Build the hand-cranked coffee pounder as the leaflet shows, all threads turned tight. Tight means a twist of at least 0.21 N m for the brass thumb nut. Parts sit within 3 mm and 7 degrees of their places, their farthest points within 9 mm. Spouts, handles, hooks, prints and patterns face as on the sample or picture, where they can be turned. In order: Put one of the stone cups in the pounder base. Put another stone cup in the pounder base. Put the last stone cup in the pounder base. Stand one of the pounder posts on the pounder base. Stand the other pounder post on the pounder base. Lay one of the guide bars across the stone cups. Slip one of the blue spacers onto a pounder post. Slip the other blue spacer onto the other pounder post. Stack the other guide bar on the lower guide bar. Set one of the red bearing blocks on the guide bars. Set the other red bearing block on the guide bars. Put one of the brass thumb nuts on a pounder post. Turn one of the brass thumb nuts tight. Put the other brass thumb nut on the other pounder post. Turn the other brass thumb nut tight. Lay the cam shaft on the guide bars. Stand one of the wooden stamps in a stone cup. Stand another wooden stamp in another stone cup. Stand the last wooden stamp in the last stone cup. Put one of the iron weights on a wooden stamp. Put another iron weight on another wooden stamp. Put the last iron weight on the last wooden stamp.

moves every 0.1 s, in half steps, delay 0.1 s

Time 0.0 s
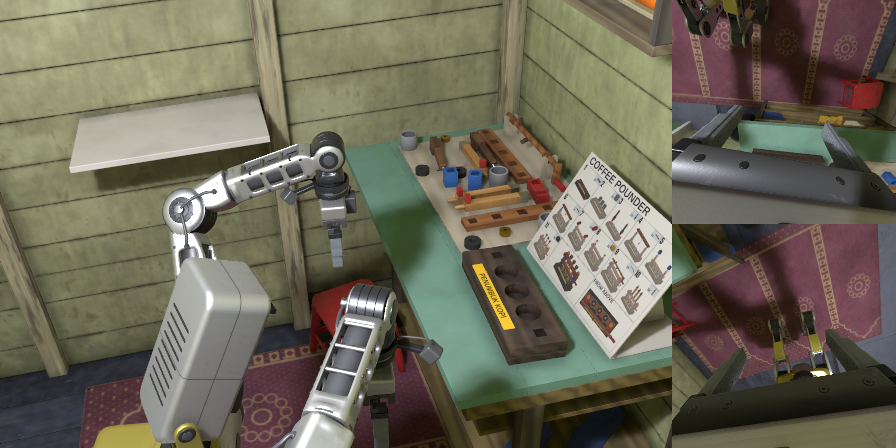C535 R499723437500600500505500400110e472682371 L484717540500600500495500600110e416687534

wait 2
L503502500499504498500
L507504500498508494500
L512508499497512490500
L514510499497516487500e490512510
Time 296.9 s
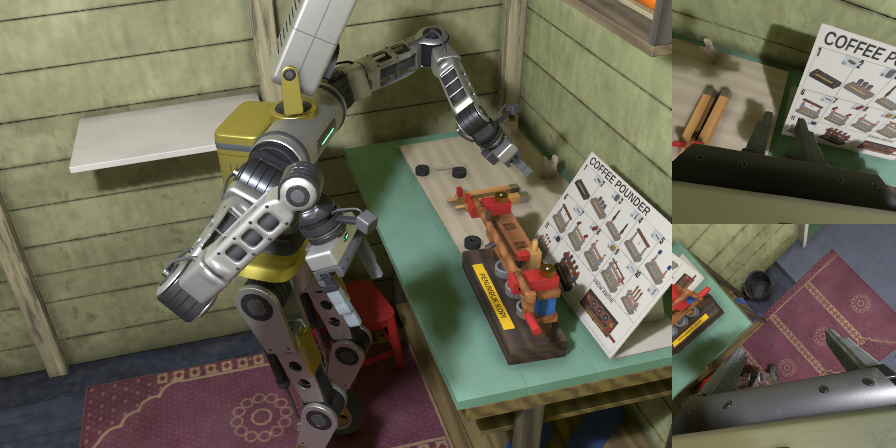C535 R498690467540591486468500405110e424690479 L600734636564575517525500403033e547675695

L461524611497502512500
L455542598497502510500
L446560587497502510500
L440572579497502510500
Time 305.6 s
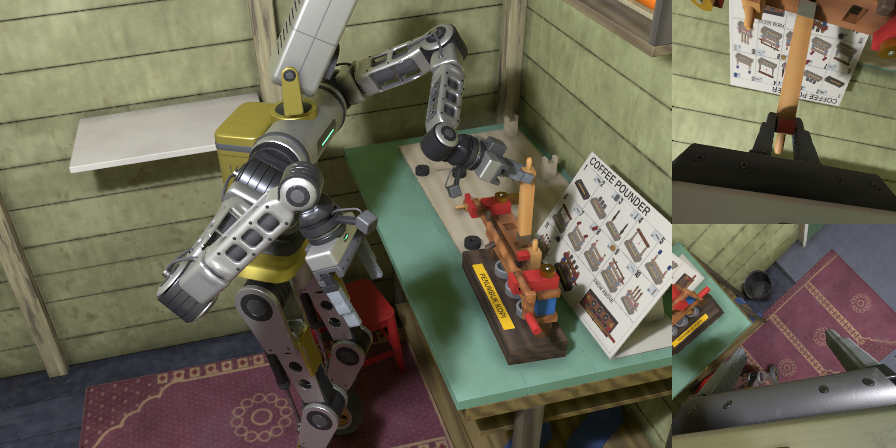C535 R498690467540591486467500405110e424690479 L586702572587549512487499599023e549653633

L500512500502500499500
L500512500
L503510500
L503508500
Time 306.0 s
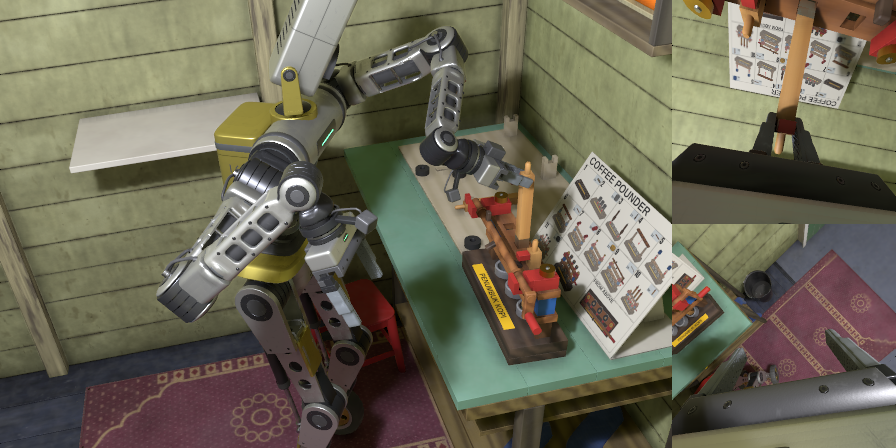C535 R497690467540591486467500405110e424690479 L586705572587549512487499599023e550654633

hold
hold
L500504500
L500508500
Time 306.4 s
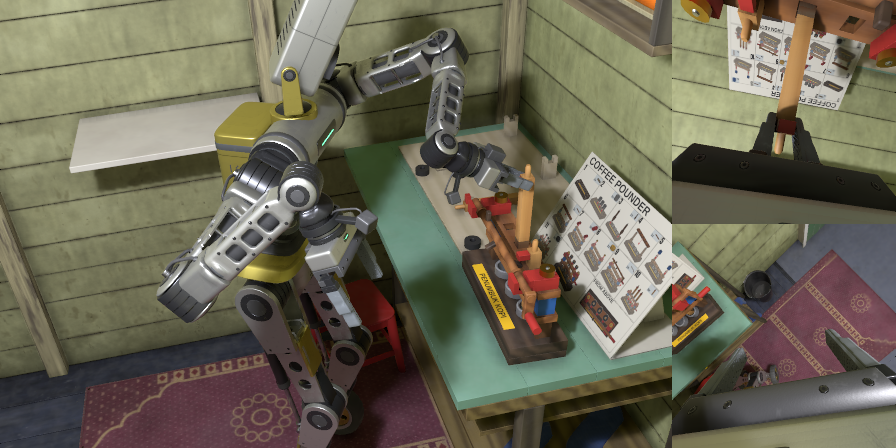C535 R498690467540591486467500405110e424690479 L586706572586549512487499599023e550655632

L502514499
L502520499
L500530500
L500536500
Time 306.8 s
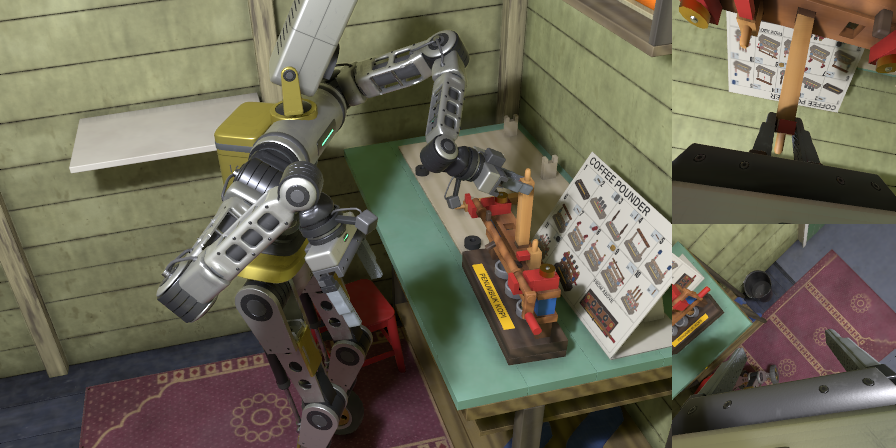C535 R497690467540591486467500405110e424690479 L586709572587549512487499599023e550657632

L500540500
L501540502
L500534500
L500526500
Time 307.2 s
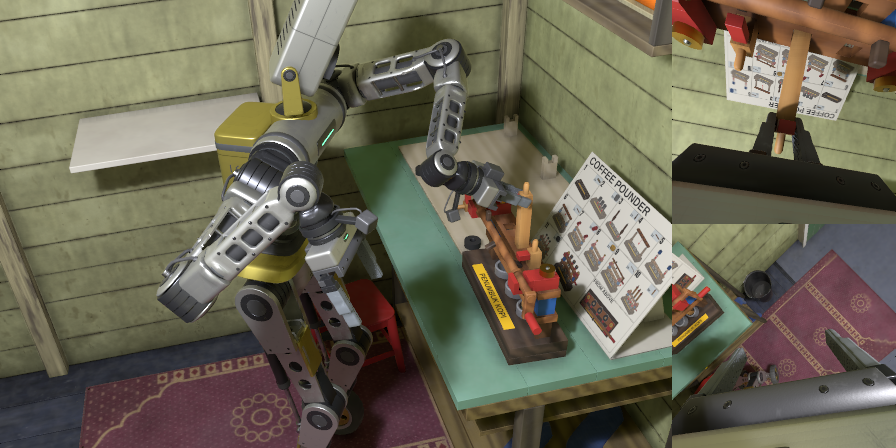C535 R498690467540591486467500405110e424690479 L586718572587548512487499599023e551661630

L500522500
L500520500
L500520500
L500522500
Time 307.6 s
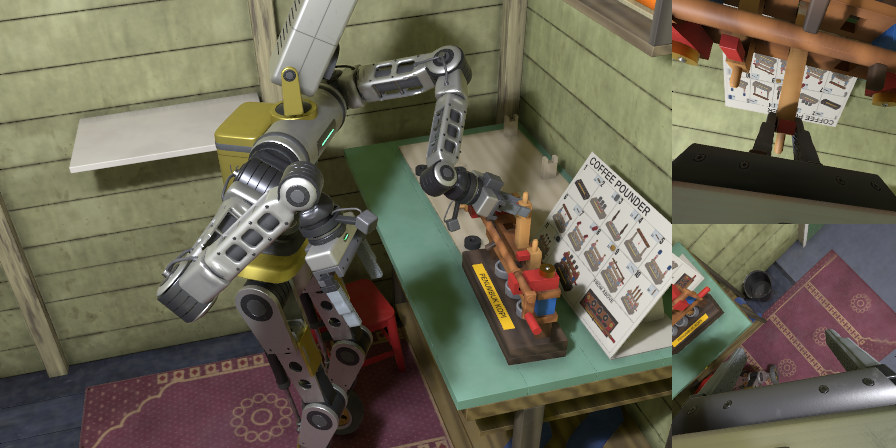C535 R498690467540591486467500405110e424690479 L586723572587548512487499599023e552664628

L500530500
L500536500
L500542500
L500546500
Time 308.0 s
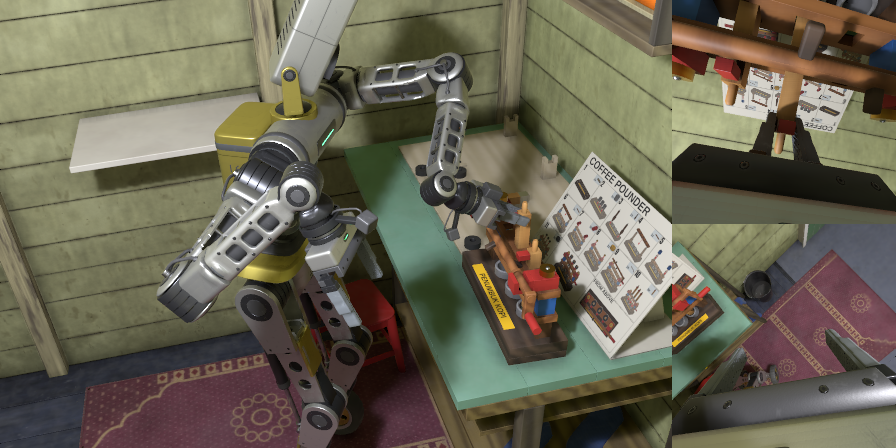C535 R498690467540591486467500405110e424690479 L586730572587548512487499599023e552668627

L500544500
L500538500
L500526500
L500514500
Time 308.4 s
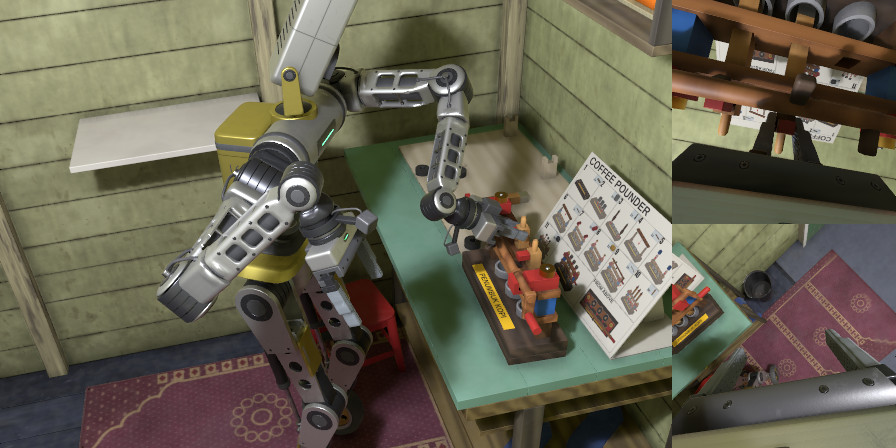C535 R498690467540591486467500405110e424690479 L586739572587548512487499599023e552674624

hold
hold
L499502498500500500510
hold
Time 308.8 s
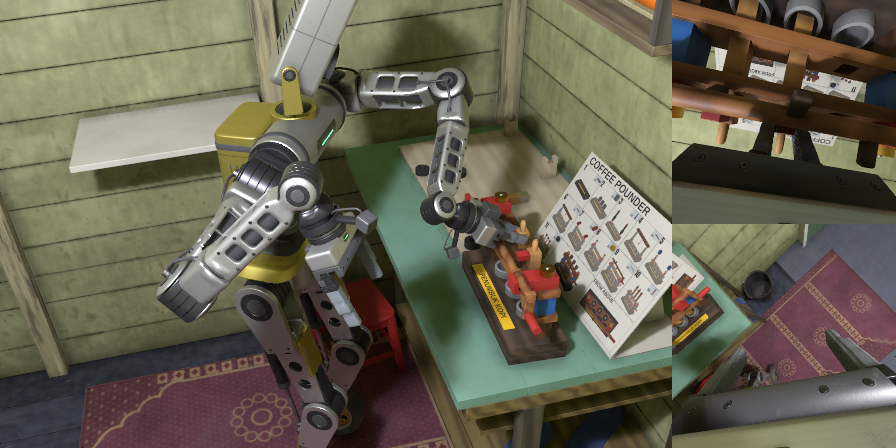C535 R498690467540591486467500405110e424690479 L586741572587548512487499599023e552675624

hold
hold
L501496502
L500486500
L500474500
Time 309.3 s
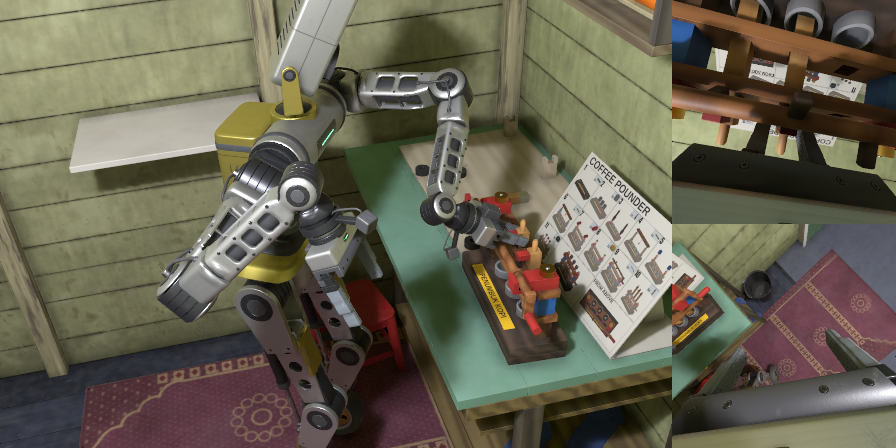C535 R498690467540591486467500405110e424690479 L586741572587548512487499599033e552675624

L500454500
L503438500498498501500
L507438510491494505500
L515446516482490509509
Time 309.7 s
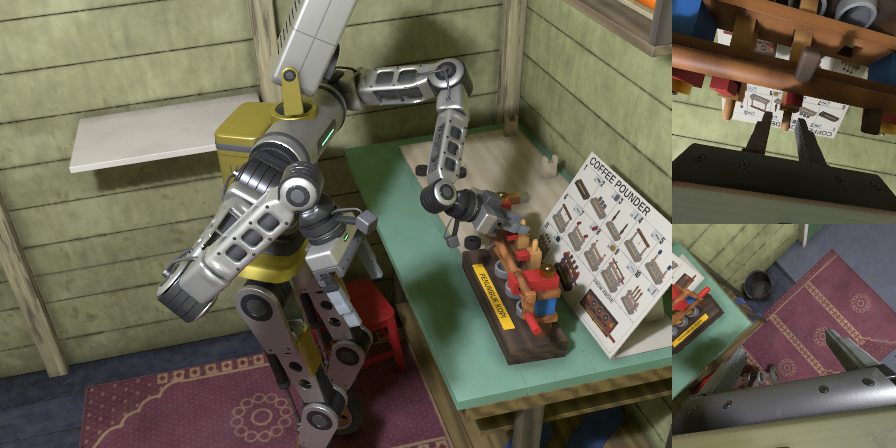C535 R498690467540591486467500405110e424690479 L586731572587549512486499599033e552669626

L522464526471482515500
L530482535465474520500
L535494542459470522500
L535498546457466523500
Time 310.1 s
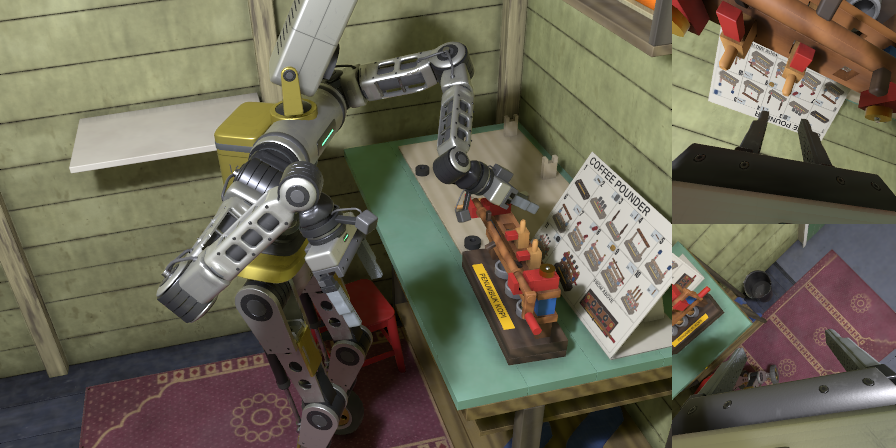C535 R497690467540591486468500405110e424690479 L590723576581558512475514596042e555665638

L534500547457464523500
L532498548457462520500
L531498550459458519500
L526498550461456518500
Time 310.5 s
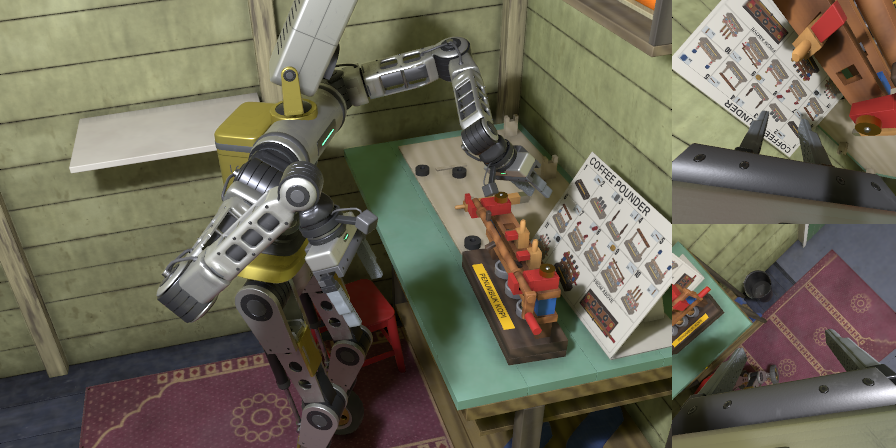C535 R498690467540591486468500405110e424690479 L597723586566574510448536577042e558668653

L520498553462456517500
L512500554463456518500
L503502556465454517500
L498502557468450514500
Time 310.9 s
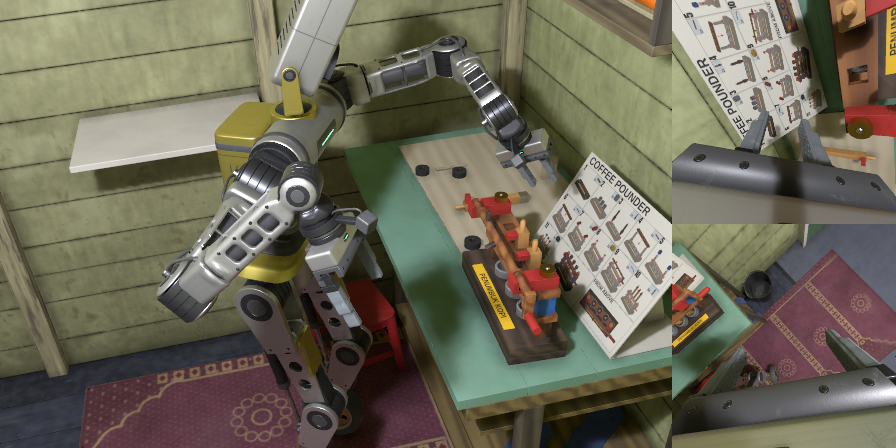C535 R498690467540591486468500405110e424690479 L603722598552585505421545542042e557671667

L495502559470450513500
L492502562471450512500
L492502565471448512500
L493500566473446511500
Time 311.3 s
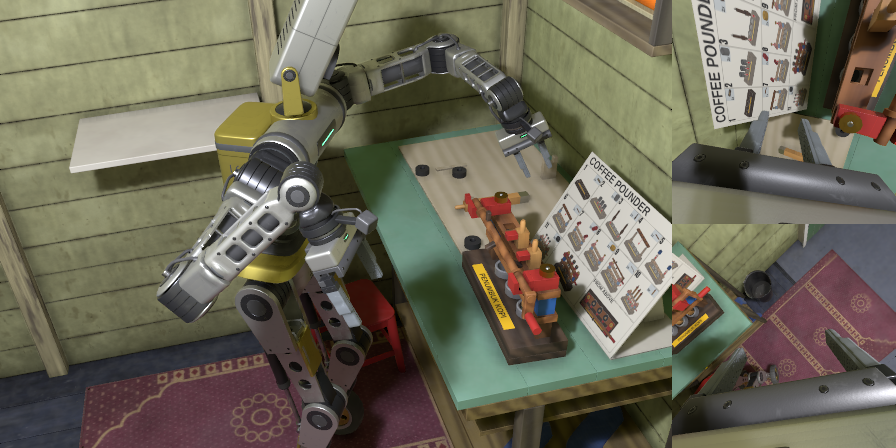C535 R498690467540591486468500405110e424690479 L602723613540592500408540493042e554674680

L491500570476444511500
L491502573477444510500
L487508575479444506500
L483518579481444505500
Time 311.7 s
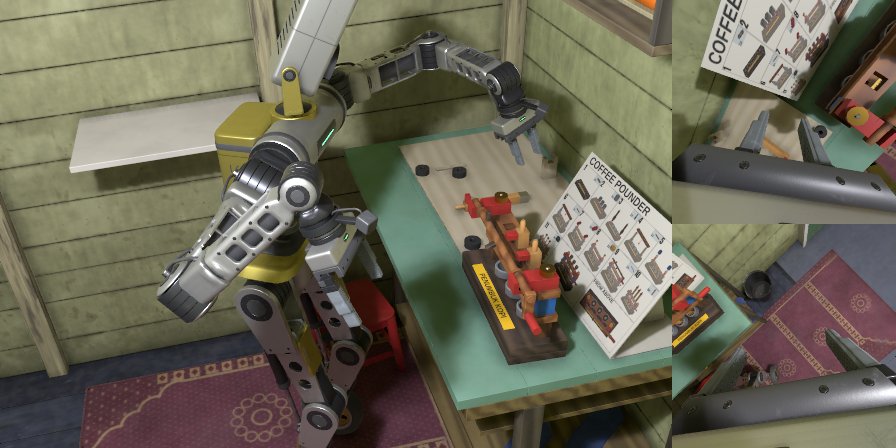C535 R498690467540591486468500405110e424690479 L600723628533594497419527448042e548677693

L474536578481444505500
L464556578482444503500
L457574579484446502500
L450586579486446501500
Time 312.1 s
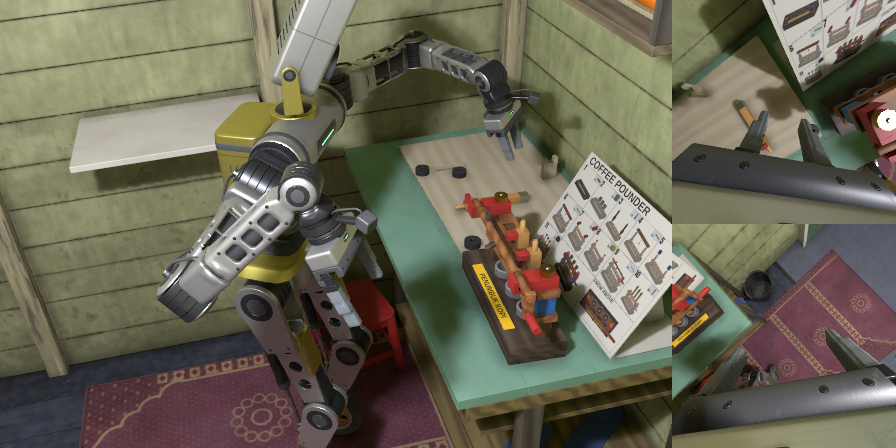C535 R498690467540591486468500405110e424690479 L596729643531595497444516419042e537682707

L447590579487446500500
L446590577489448499500
L449588575490452497500
L451584568492456496500
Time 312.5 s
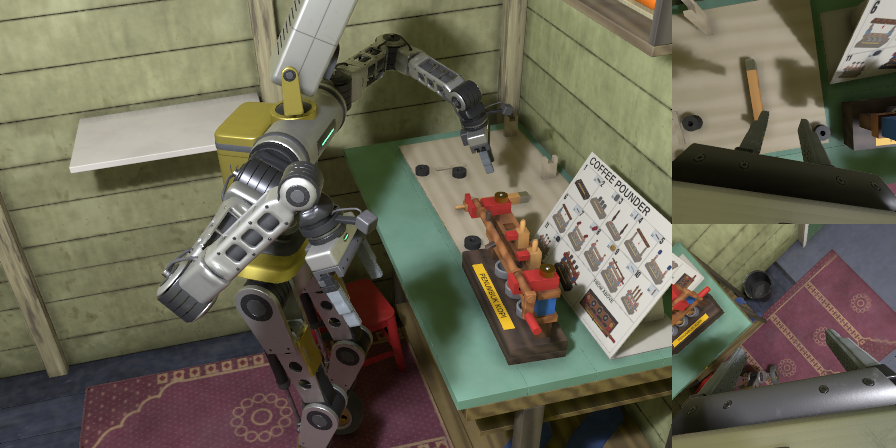C535 R498690467540591486468500405110e424690479 L583750663532595500486505401042e522686719

L462576552495464496500
L474566538496474498500
L486552521497486500500
L493540508
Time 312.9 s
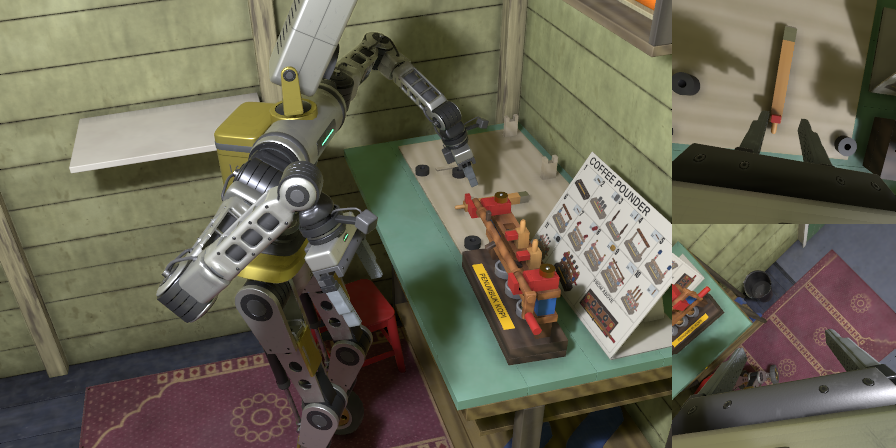C535 R497690467540591486467500405110e424690479 L575767675534594505514500401042e514687723

L498528501
L500516500
L500508500
hold
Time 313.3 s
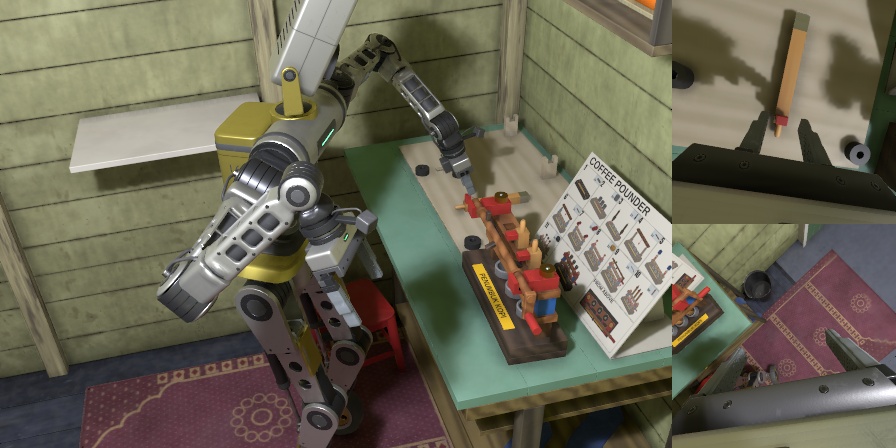C535 R498690467540591486467500405110e424690479 L574774676534594505515500401042e515688722

hold
hold
L502510499
L502522499
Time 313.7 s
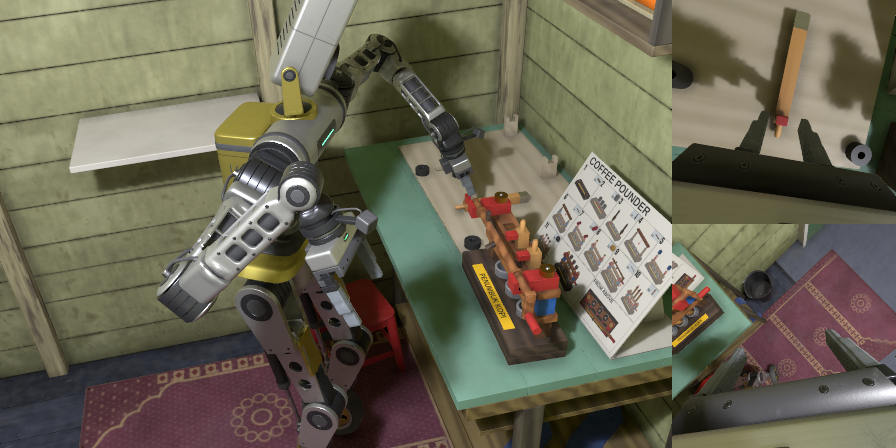C535 R498690467540591486467500405110e424690479 L574774676534594505515500401042e515688722

L501536502503498500500
L501544502
L500546500500500500500
L498542501e521508489
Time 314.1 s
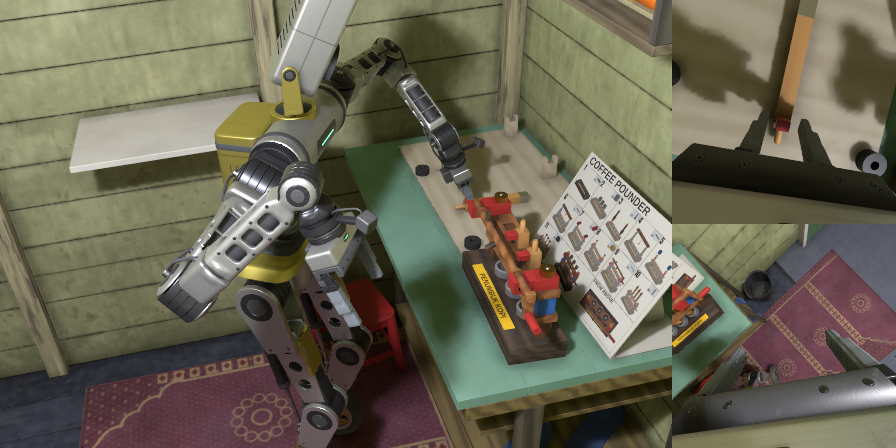C535 R498690467540591486467500405110e424690479 L574783676534594506516501401042e519690720

L500530500
L502516499
L498508501
hold
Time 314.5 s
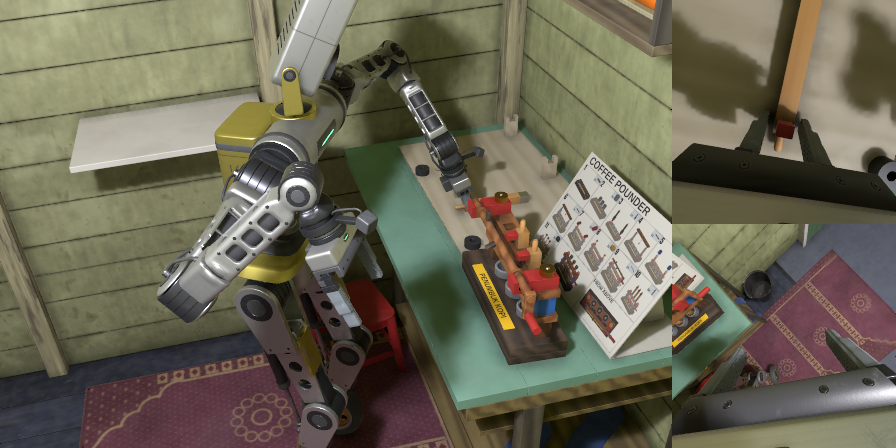C535 R498690467540591486467500405110e424690479 L574789676534594506516501401042e522692718

hold
L500500500500500500460
L500500500500500500460
L500500500500500500460
hold
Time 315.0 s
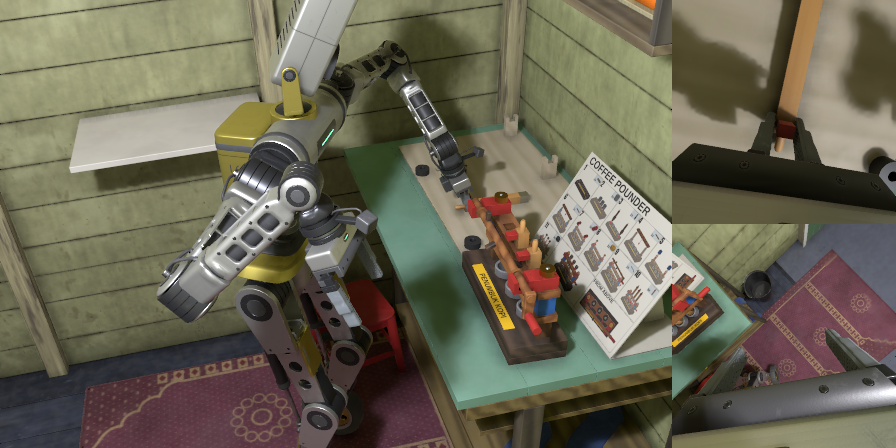C535 R498690467540591486467500405110e424690479 L574789677534594506516500401025e522692718

hold
hold
L502486499
L502470496500502500500
L504446489502508499500
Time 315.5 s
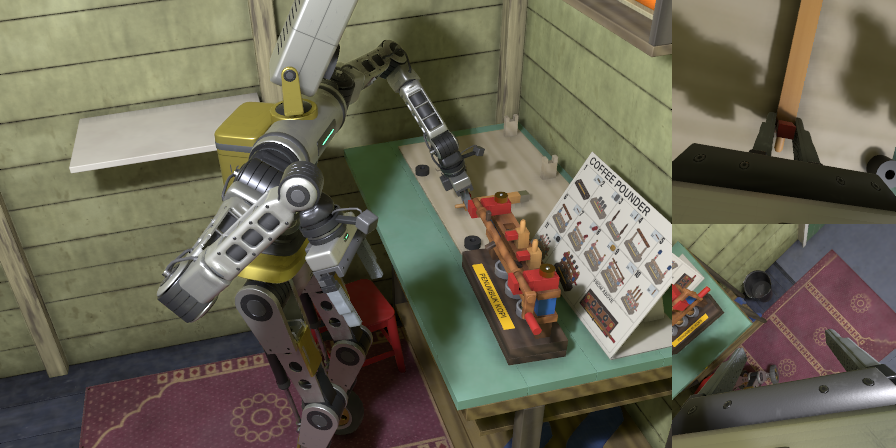C535 R498690467540591486467500405110e424690479 L574787676533594506516500401023e522691719

L508422481503512498500
L513402467504520499500
L515390458507526500500
L519384453509528498500
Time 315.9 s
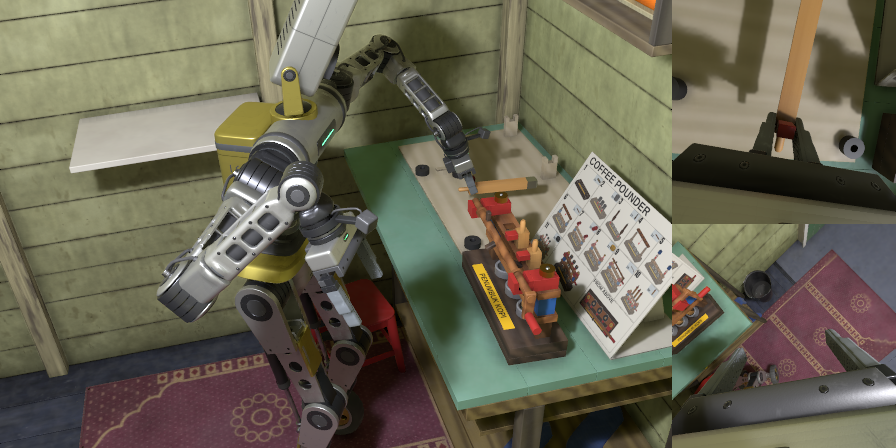C535 R498690467540591486467500405110e424690479 L576768671534594504504503400023e518688721

L519384453508530497500
L518384451508532497500
L518382451509532498500
L518382451509530498500e539478478
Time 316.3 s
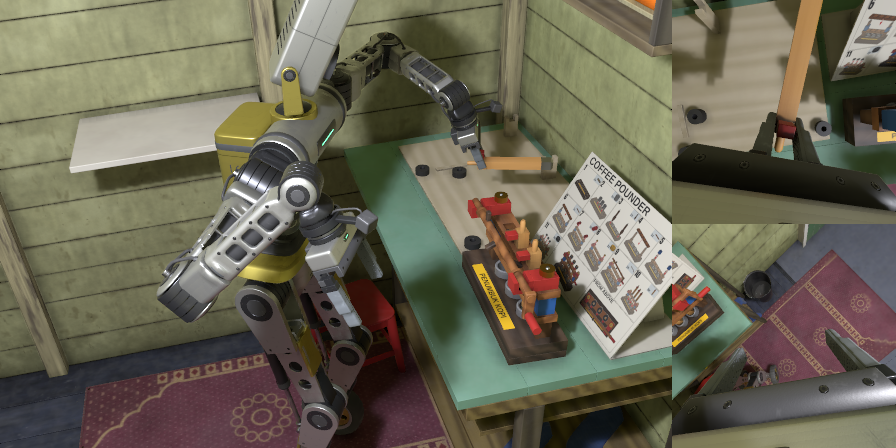C535 R498690467540591486467500405110e424690479 L580742660536593502480509402023e520686720

Re497498500 L518382451509530495500e542470473
L516382452511532494500
L515382453512532496500
L515380453512532496500
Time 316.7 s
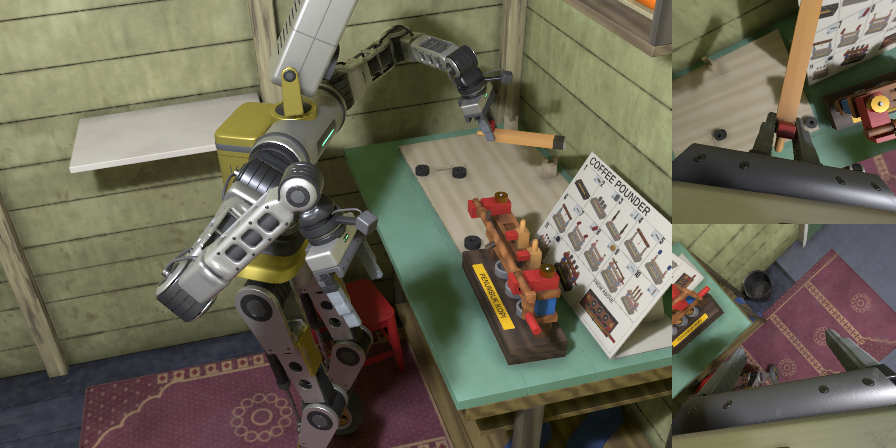C535 R498690467540591486467500405110e423690479 L583719651538592500460516410023e529680714

L515384453511532494500
L515398451512534493500
L515416448515538493500e533454452
L514442443518544491500
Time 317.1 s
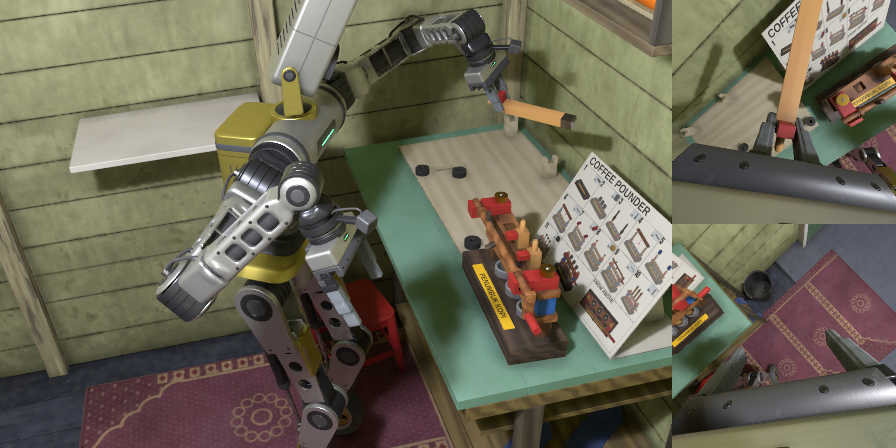C535 R498690467540591486467500405110e423690479 L586692639542591498437527428023e539671703

L514468439521548489500
L514486439526548488500
L514496439527550486500
L510498441529550485500
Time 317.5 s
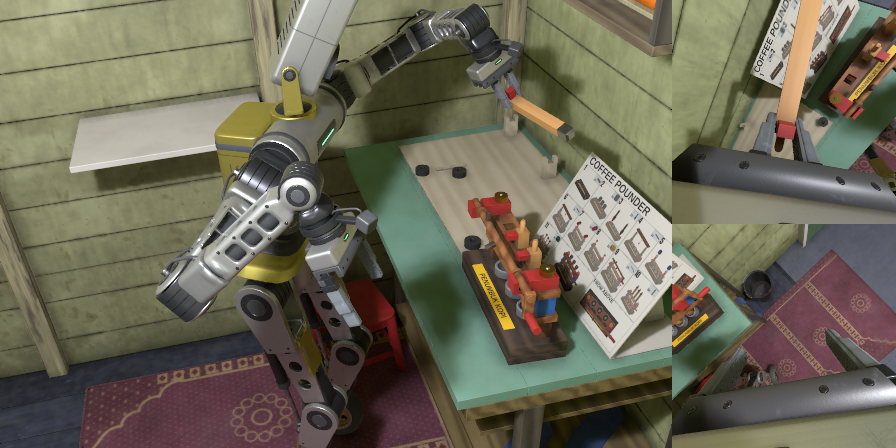C535 R498690467540591486467500405110e423690479 L589686627547588498420541456023e546664692

L508498445532548486500
L505498448533548484500
L503496452533546484500
L501496456535544483500
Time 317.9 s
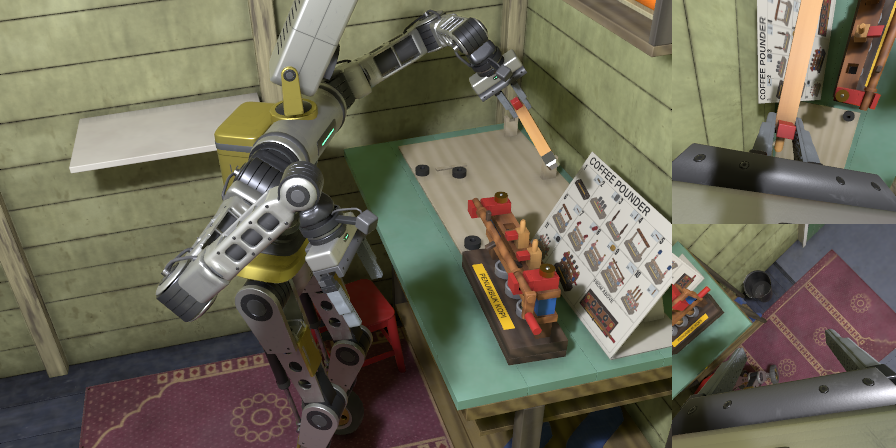C535 R498690467540591486467500405110e423690479 L591686613557582500418557505023e550661683

L500496457537544482500
L497496460539542482500e503478465
L496496462539538482500e500476464
L494496466541536481500
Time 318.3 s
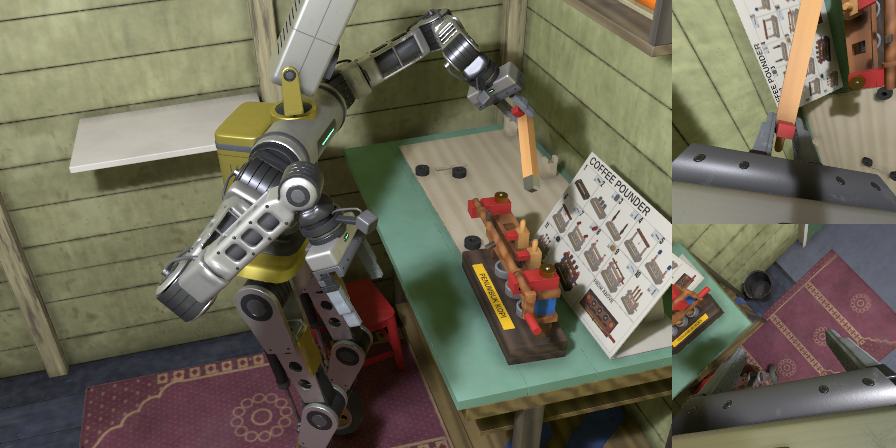C535 R498690467540591486467500405110e423690479 L591685604568573503435559548023e551657674

L493496468544534481500
L491494472545532480500
L489494473547530479500
L488498474548528481500
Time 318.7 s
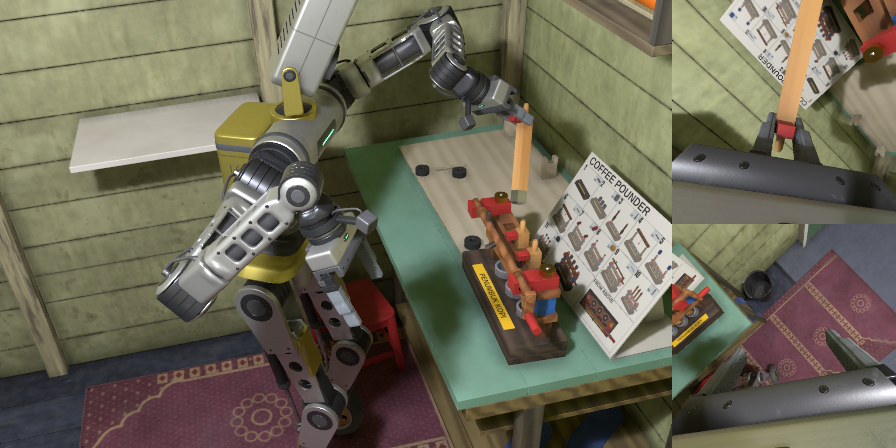C535 R498690467540591486467500405110e423690479 L589684597580560507459545580023e551653666

L484506477548526481500
L484520479547522479500e486468453
L484536482545518480500e484470447
L487546487536514485500e495492451
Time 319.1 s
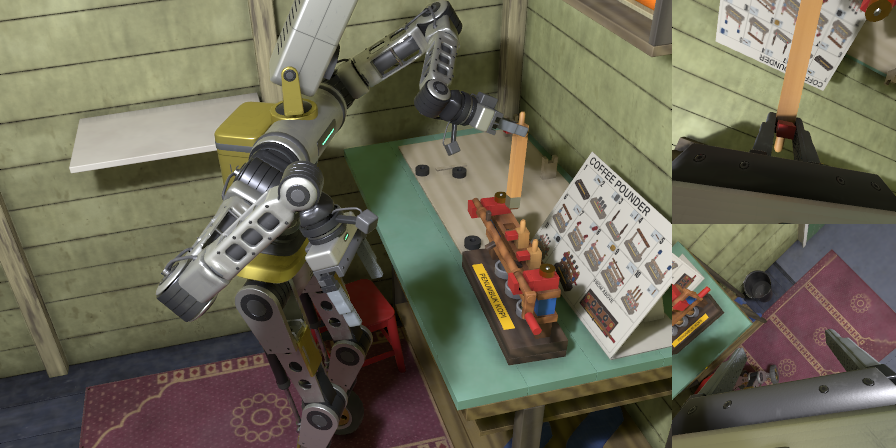C535 R498690467540591486467500405110e423690479 L586686593589545510479520596023e549647657

L491552492524508492500
L495548496512504496500
L497540500
L500526500
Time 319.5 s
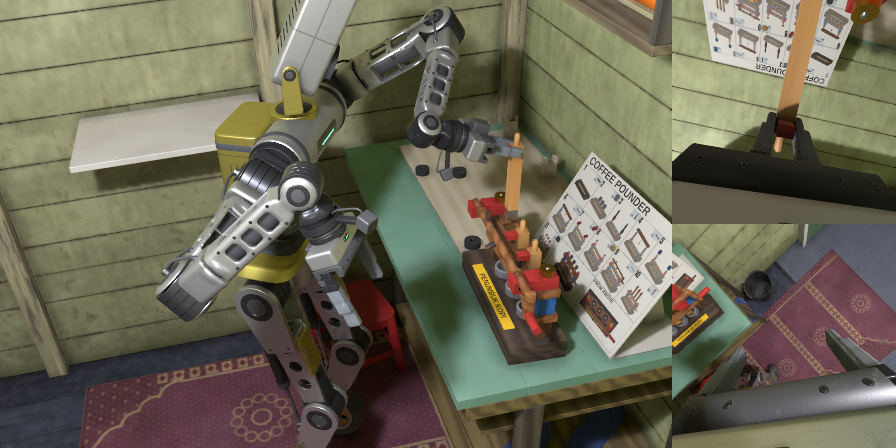C535 R498690467540591486467500405110e423690479 L584696591593535512487501599023e550648648

L500516500500500500500
L499506498
hold
L500500500
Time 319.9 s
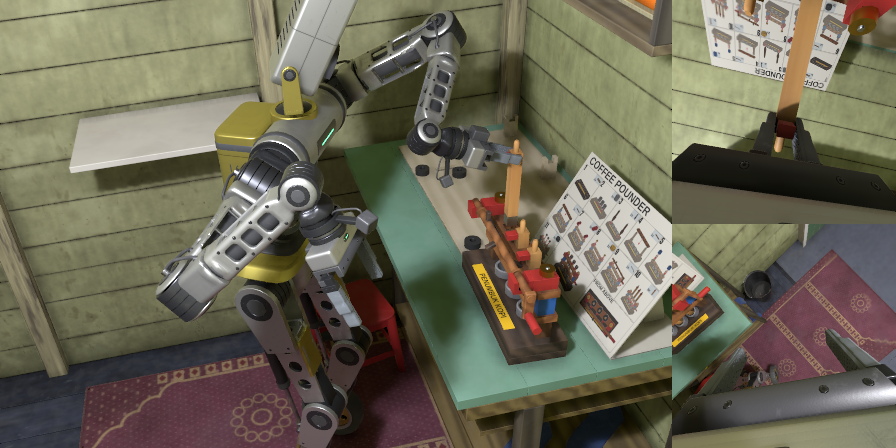C535 R498690467540591486467500405110e423690479 L584701590593535512487501599023e551650646

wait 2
L500500500502500499500
L500502500
L501508502
L500512503
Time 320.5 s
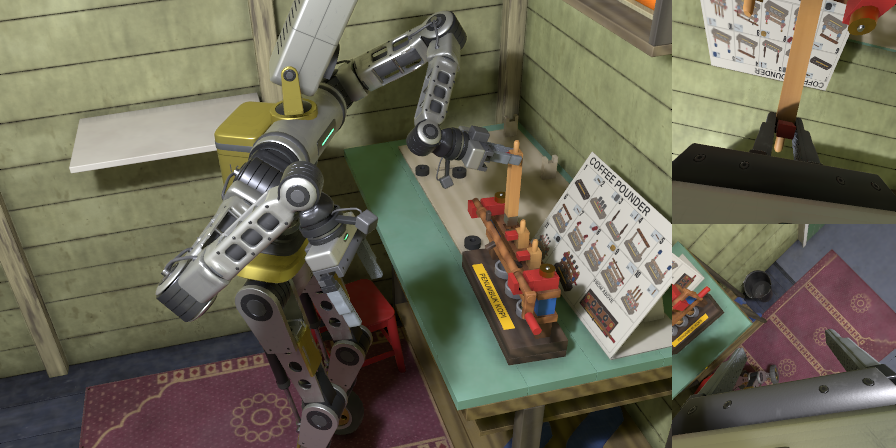C535 R498690467540591486467500405110e423690479 L584701590593534512487500599023e551650646

L498516501
L500518500
L500520500
L500520500
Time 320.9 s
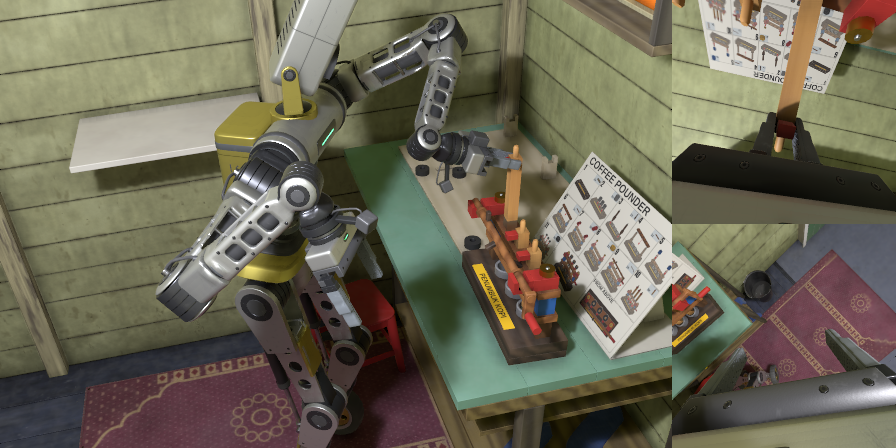C535 R498690467540591486467500405110e423690479 L584704591593534512487500599023e551652645

L500520500
L500524500
L500532500
L500538500
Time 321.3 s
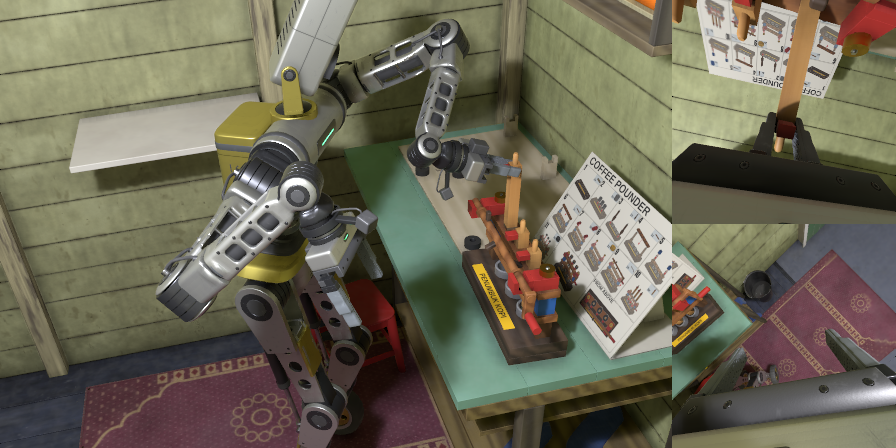C535 R498690467540591486467500405110e423690479 L584709591593534512487500599023e552654643

L500540500
L499538498
L497532500501500502500
L500526500
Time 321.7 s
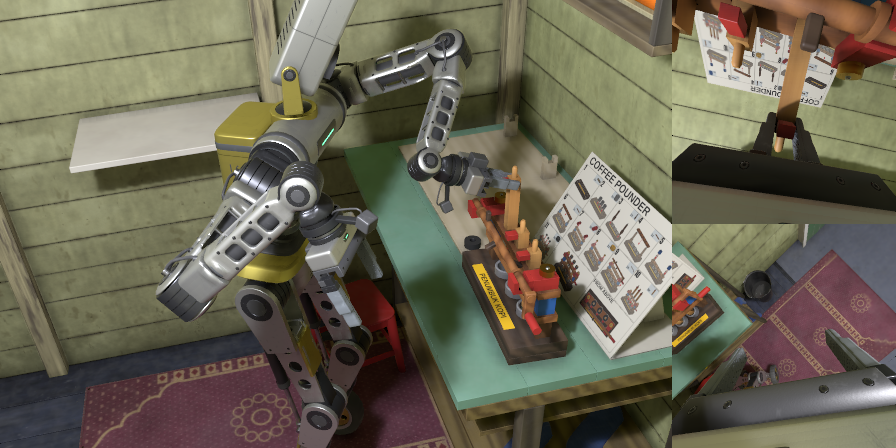C535 R498690467540591486467500405110e423690479 L584718591593534512487500599023e554659640

L500520500
L500520500
L500520500
L500522500
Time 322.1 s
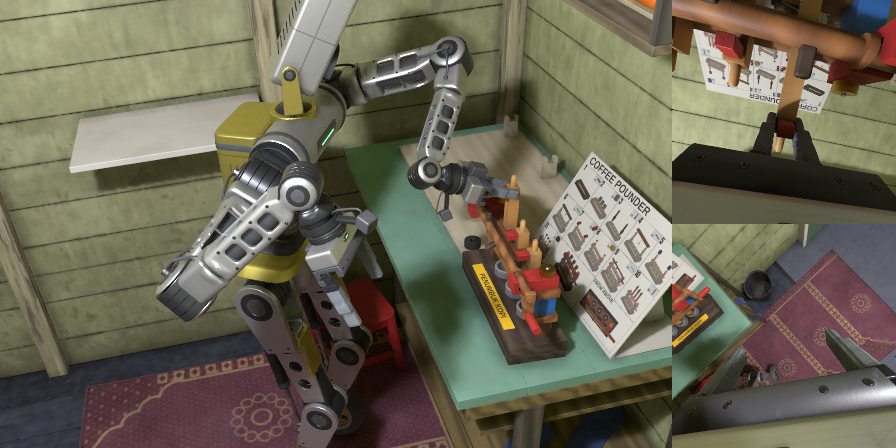C535 R498690467540591486467500405110e423690479 L584723591593535512487500599023e555663639

L500528500
L500536500
L498544501
L500546500
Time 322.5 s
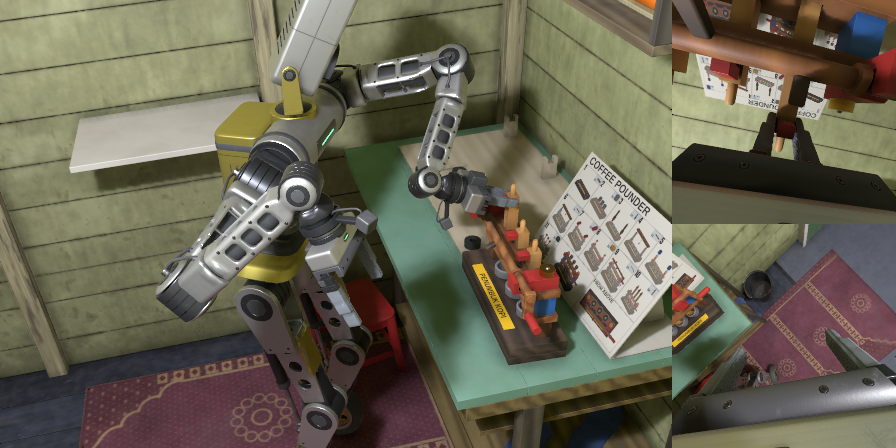C535 R498690467540591486467500405110e423690479 L584728591593535512487500599023e555667637

L500544500
L500536500
L498524501
L497514500
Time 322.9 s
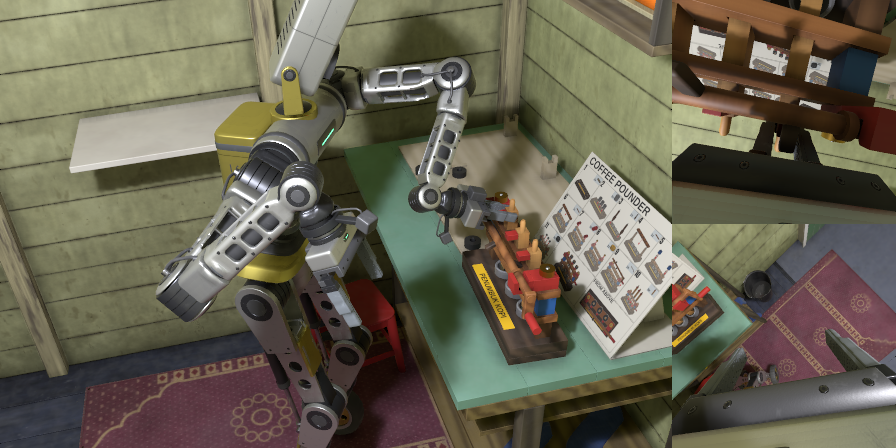C535 R498690467540591486467500405110e423690479 L584739591593534512487500599023e556673634

hold
hold
hold
L500500500500500500500
hold
